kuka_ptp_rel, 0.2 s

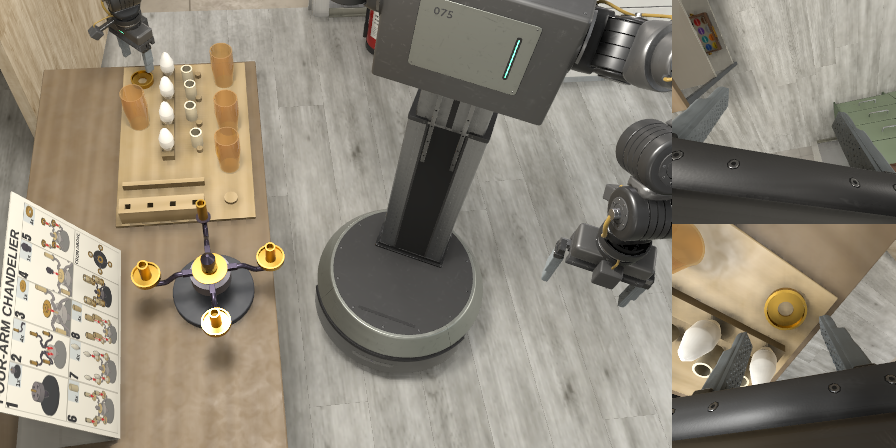R joints 97 111 -134 67 -54 12 -111, 59 -794 91, 0 1 -100, -31 -95 -1, 72. L joints 134 34 -124 105 -75 32 155, 505 291 445, 0 0 -100, 0 100 0, 110. Torso joints 894. Base. Camera 1109 33 1369, -52 -13 -85, -34 94 6

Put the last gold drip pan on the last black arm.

R: PTP_REL {A1 7.75, A2 0.30, A3 -6.75, A4 -3.44, A5 0.20, A6 -0.90, A7 -2.49}
L: PTP_REL {A1 -0.02, A2 0.39, A3 0.05, A4 0.58, A5 0.12, A6 -0.32, A7 0.28}
SET_torso({t1 2.0})
